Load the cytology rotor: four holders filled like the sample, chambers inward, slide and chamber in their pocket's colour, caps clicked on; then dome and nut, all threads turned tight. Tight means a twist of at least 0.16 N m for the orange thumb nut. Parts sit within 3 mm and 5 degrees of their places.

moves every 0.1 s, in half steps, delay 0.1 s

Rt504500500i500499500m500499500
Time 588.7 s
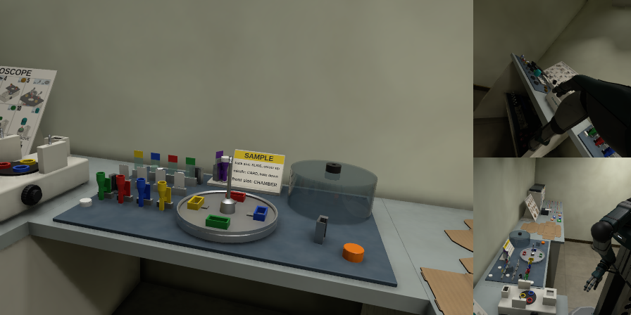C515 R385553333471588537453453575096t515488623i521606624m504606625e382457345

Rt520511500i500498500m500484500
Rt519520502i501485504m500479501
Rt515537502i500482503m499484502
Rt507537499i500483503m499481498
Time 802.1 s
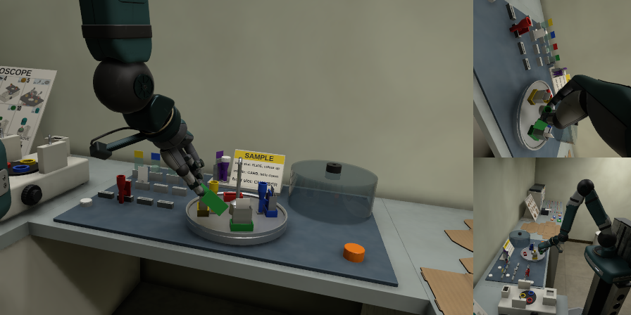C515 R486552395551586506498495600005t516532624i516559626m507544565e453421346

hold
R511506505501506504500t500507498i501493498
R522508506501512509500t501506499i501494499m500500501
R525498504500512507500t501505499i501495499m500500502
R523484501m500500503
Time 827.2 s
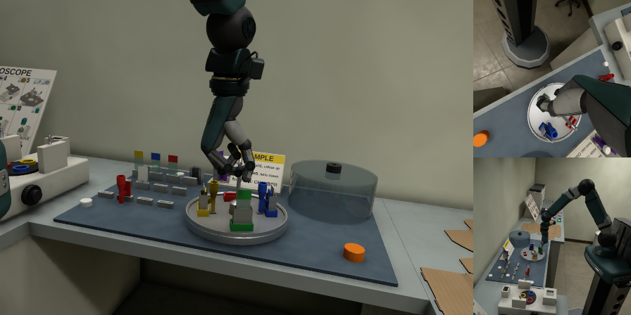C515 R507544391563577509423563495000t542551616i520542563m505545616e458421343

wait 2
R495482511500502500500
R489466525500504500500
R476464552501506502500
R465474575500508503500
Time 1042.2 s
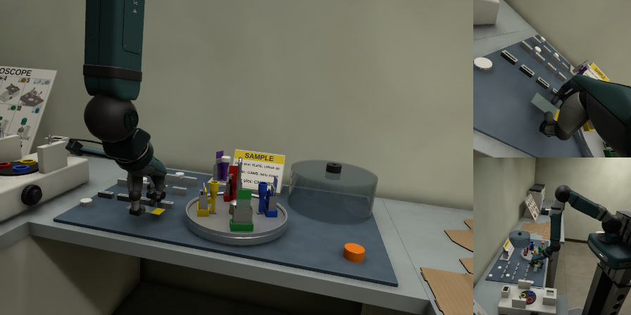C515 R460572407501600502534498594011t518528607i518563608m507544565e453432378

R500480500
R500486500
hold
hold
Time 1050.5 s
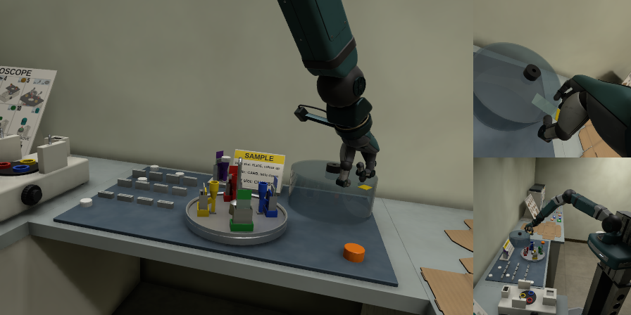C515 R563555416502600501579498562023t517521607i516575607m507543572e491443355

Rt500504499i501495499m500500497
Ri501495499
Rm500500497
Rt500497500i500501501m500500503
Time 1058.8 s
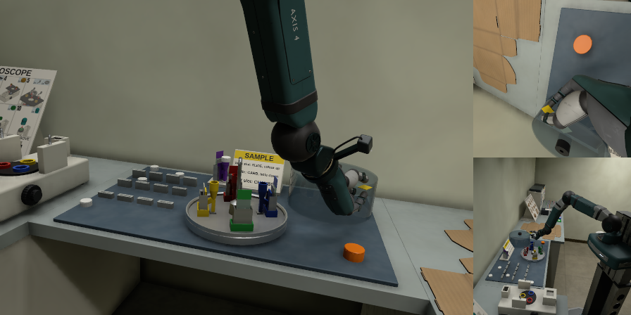C515 R566554411572502570508599489006t515532625i516562625m506544574e492446355

Rt500506500i501493500
Rt500505500i501493500
Rt500505499i501493499
Rt500505499i501493498m500500499
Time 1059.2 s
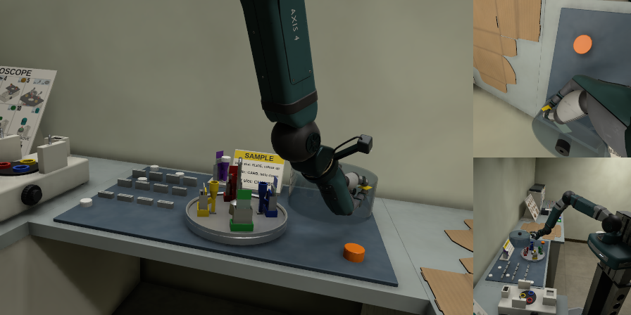C515 R566554411572502570508599489000t515539625i516556627m506544574e492446355

Rt500507498i501493498m500500497
Ri501496498
Rm500500497
Rm500500497
Rm500500497
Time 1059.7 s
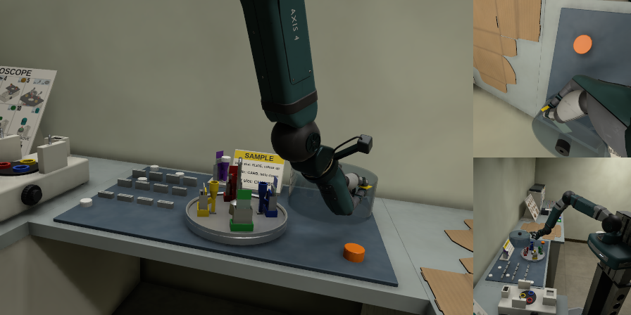C515 R566554411572502570508599489000t515539625i517551625m506544571e492446355

hold
R502496499t501508497m500500497
R502490496
R505484494
R509478491499500498500
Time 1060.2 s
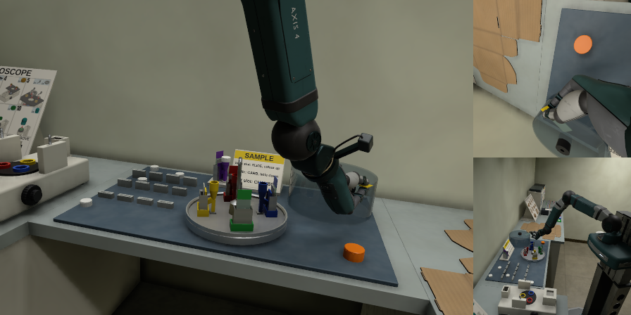C515 R566553411572502569508599489000t515539625i517551625m506544567e492445355

R512476486497500500500
R514478482497502500500
R512482486499502498500
hold
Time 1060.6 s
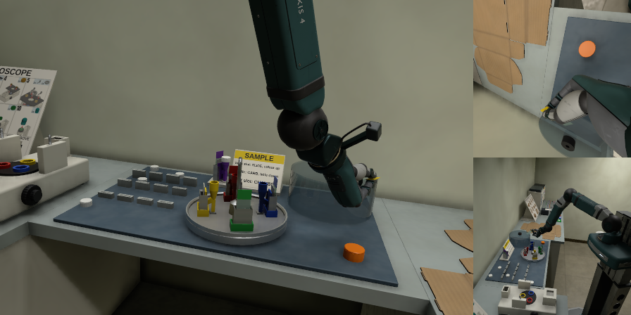C515 R568548408573503569508599487000t515539625i517550625m506544566e492441353

R502498499
hold
hold
hold
hold
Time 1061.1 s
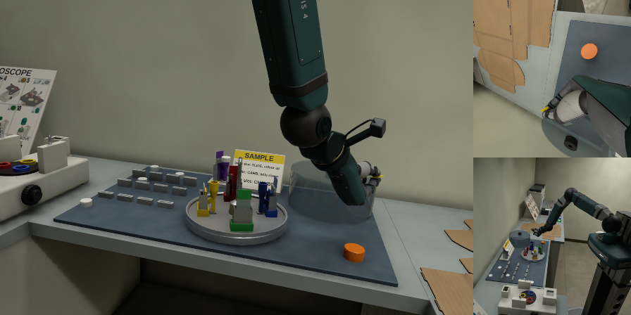C515 R569547407573503569509599487000t515539625i517550625m506544566e492440352

hold
R510500500499500498500
R522502499
R536502499497502500500
R546502499497502500500
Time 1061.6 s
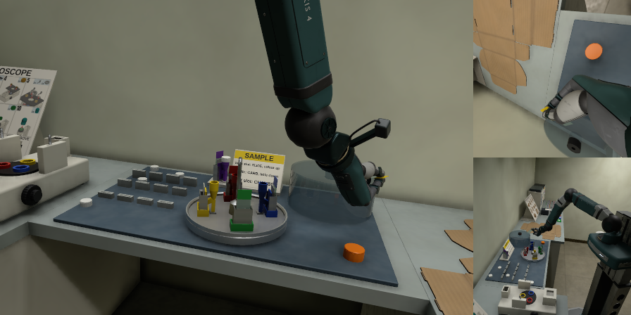C515 R572548407573503568509599486000t515539625i517550625m506544566e493442352

R551502503499502498500
R550502508499502498500
R549502517500502500500
R545500524501502502500
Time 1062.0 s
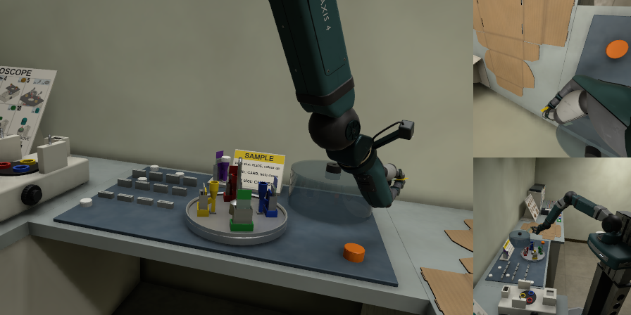C515 R583548408574503567510598485000t515539625i517550625m506544566e495447351

R539500534
R534500540503500500500
R530502542504500502500
R529504541
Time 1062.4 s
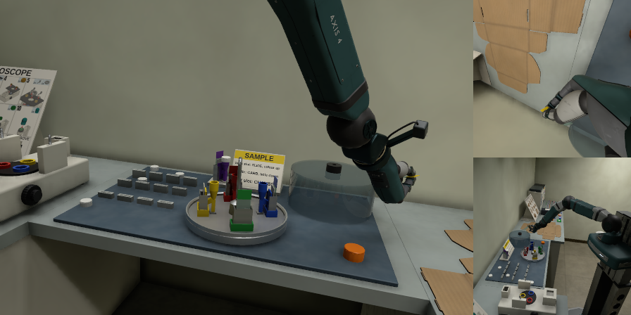C515 R590548415574503567509599486000t515539625i517550625m506544566e496455352

R521520532502500503500
R510536520
R503544510503500500500
R498540504
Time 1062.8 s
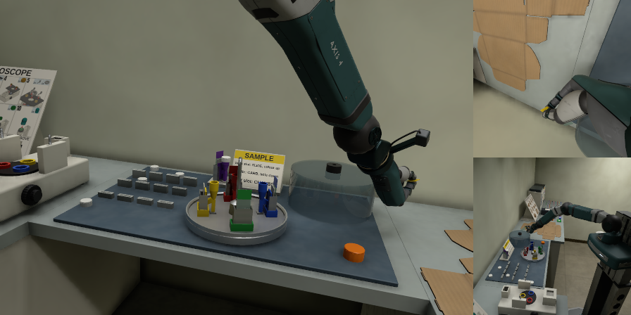C515 R595554422575503566507599488000t515539625i517550625m506544566e496467353

R497524500
R497508500
R500500500
hold
hold
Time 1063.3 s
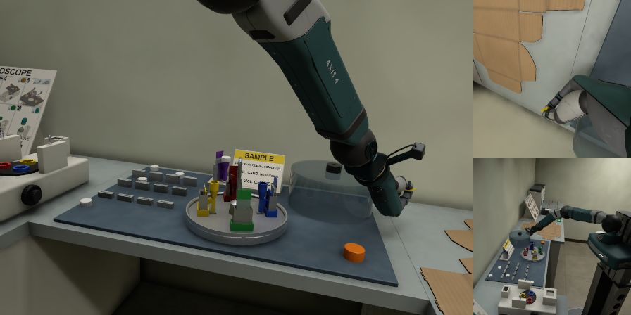C515 R595558422575502566507599489000t515539625i517550625m506544566e495473353

hold
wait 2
R493500497t502508498i500498499
R488500497t502507498
R487498489m500500501
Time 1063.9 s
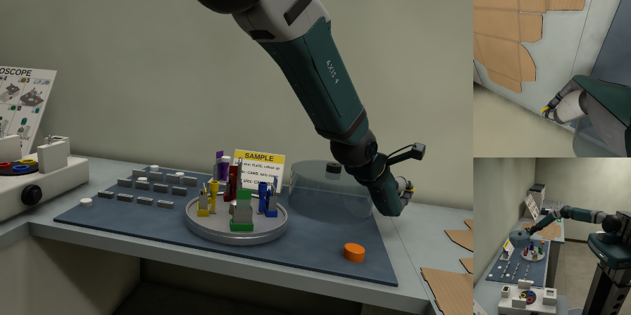C515 R594558422575502566507599489000t515539625i517550625m506544566e495472353

R487498482i500499499
R486500478500502500500
R488500479m500500501
R486500481
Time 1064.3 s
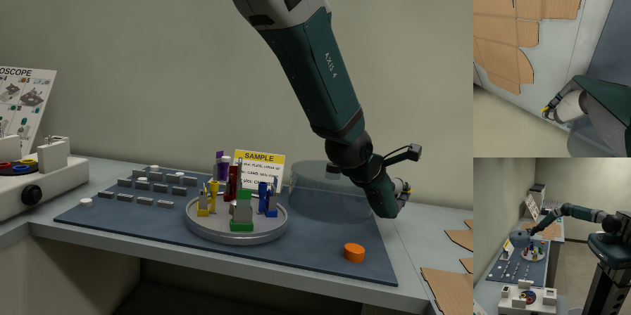C515 R592558419575502566507599489000t515539625i517551625m506544567e496467353

R484498482t501506498m500500501
R483500480
R483500480500502500500
R483500483
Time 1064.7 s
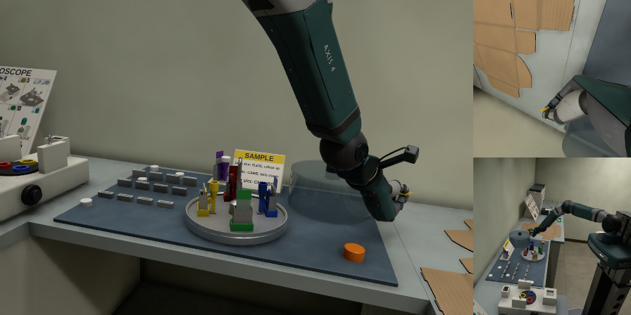C515 R588558414576502566508599488000t515539625i517550625m506544568e496463353

R481500484
R481500484
R481500484
R479500485
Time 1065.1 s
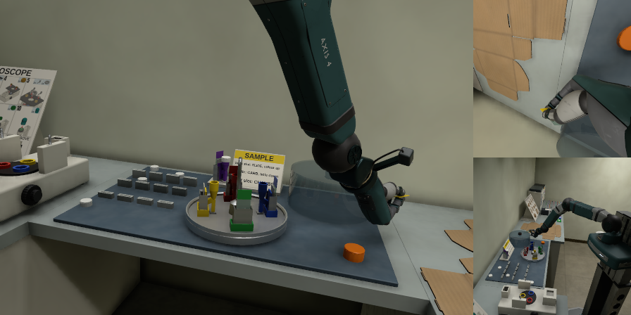C515 R585558411576502565507599488000t515539625i517550625m506544568e496458352

R479500485
R479500488
R480500490
R488500494
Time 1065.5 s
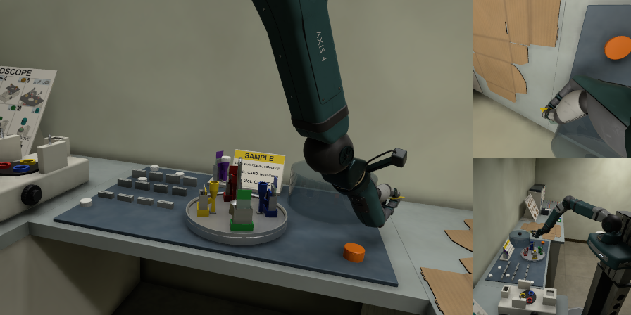C515 R580558408576502565507599488000t515539625i517550625m506544568e496455352

R496500498
hold
hold
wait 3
R490500497
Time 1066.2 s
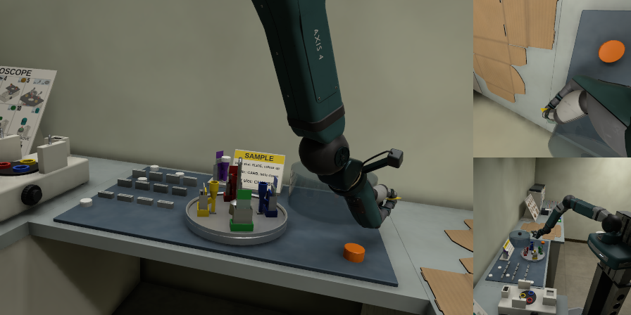C515 R579558407576502565507599488000t515539625i517550625m506544568e496454352

R481500494
R477498492
R477498492500498500500
R477500492
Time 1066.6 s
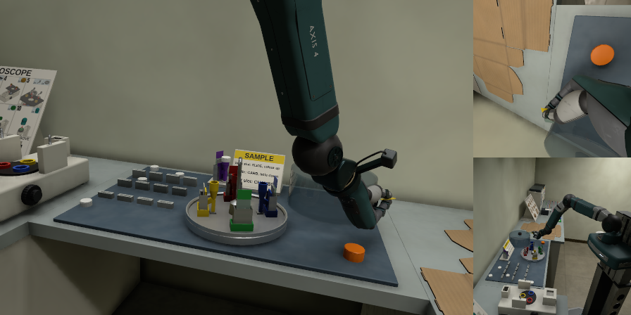C515 R575558405576502565507599489000t515539625i517550625m506544568e496452352

R475500493
R476500495
R475500496500498500500
R476500498
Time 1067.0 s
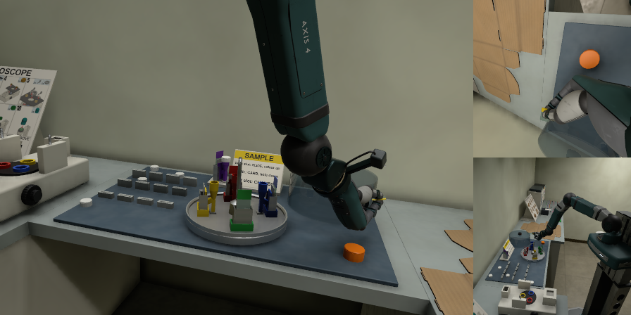C515 R570558404575502566507599489000t515539625i517550625m506544568e495450352

R476500498500498500500
R474500499500498500500
R477500499500498500500
R486500501500498500500
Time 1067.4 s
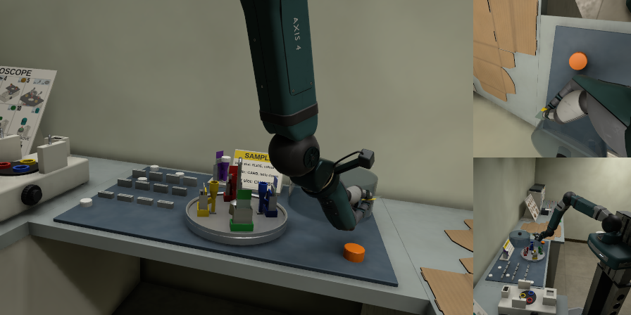C515 R565558403574502567507599489000t515539625i517550625m506544568e494448353

hold
hold
hold
hold
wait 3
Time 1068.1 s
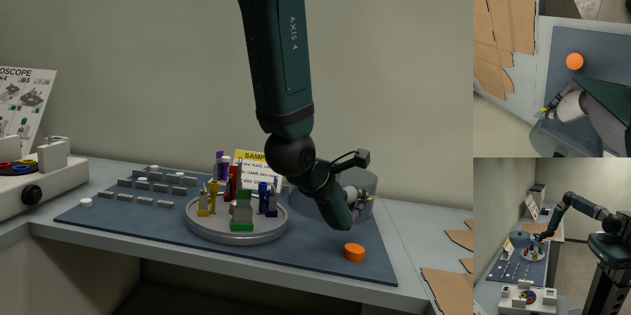C515 R564558403574502568507599489000t515539625i517550625m506544568e493447353

R502500499
R504500495
R507500493499500498500
R507498493
R505498494
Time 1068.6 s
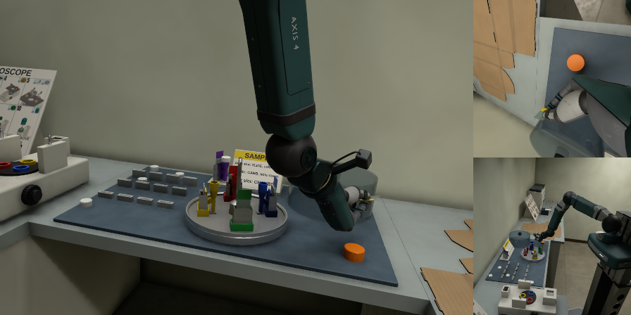C515 R565558402574502567508599488000t515539625i517550625m506544568e494447353

hold
R499500498500500500500
R500500500
hold
R500500500
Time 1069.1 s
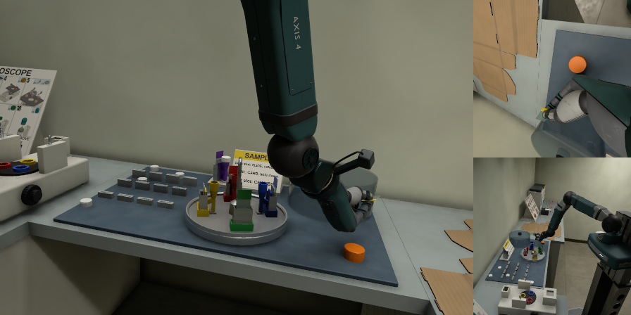C515 R565558402574502567508599488000t515539625i517550625m506544568e494447352

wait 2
R506500505
R513500511501502502500
R511500512
R503500508
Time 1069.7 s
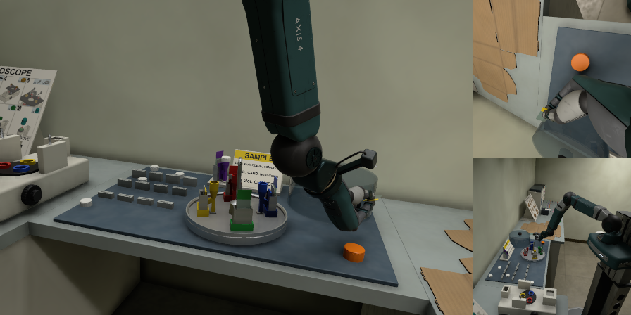C515 R567558403574502567507599488000t515539625i517550625m506544568e494448353

R492500503500500500500
R483500500500498500500
R480498500
R477498499500498500500
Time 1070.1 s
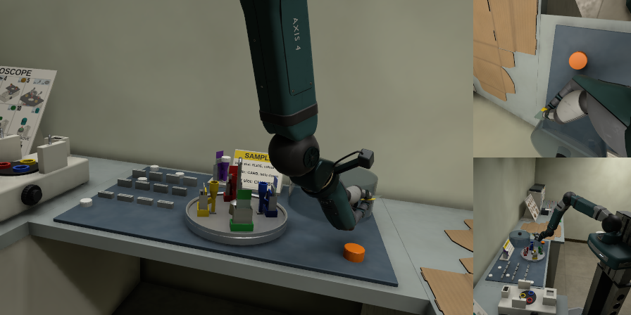C515 R565558403574502567507599488000t515539625i517550625m506544568e494448353

R477500502500498500500
R480500502500498500500
R487500502500498500500
hold
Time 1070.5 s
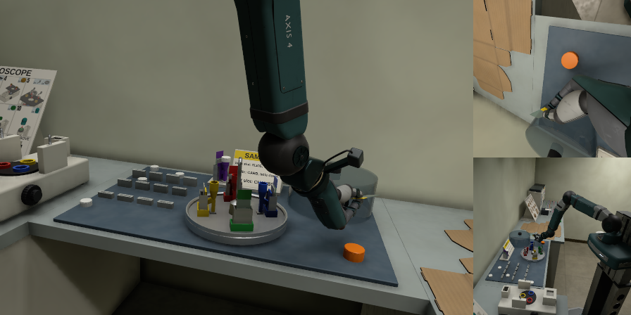C515 R561558404573502568507599489000t515539625i517550625m506544568e493446354

hold
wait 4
R503500493
R508500487499500498500
R513500481498502497500
